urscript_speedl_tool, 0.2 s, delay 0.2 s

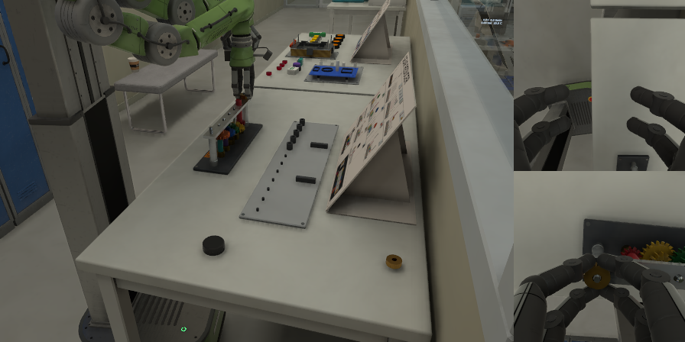R -51 426 1245, 0 100 0, -18 0 -98, 1, tips 19 -11 146, 18 6 146, -18 6 147, -18 -6 147. L -67 374 1574, 0 100 0, 95 0 -30, 59, tips 18 38 138, 18 -37 138, -18 -38 138, -18 38 138. Base. Camera 544, -1 49 87, 100 3 0

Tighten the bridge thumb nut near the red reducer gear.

speedl(in_tool([-0.002, 0.000, 0.001, 0.01, 0.00, 1.94]), a=5) # right
rq_move(255) # right
set_thumb([0.001, 0.007, -0.002]) # right
set_index([0.000, -0.013, -0.007]) # right
set_middle([0.000, -0.013, -0.008]) # right
set_ring([0.000, 0.016, -0.005]) # right
speedl(in_tool([0.000, 0.000, 0.000, 0.00, 0.00, 0.00]), a=5) # left
rq_move(136) # left
set_thumb([0.000, 0.000, 0.000]) # left
set_index([0.000, 0.000, 0.000]) # left
set_middle([0.000, 0.000, 0.000]) # left
set_ring([0.000, 0.000, 0.000]) # left
set_base([0.000, 0.000, 0.00])
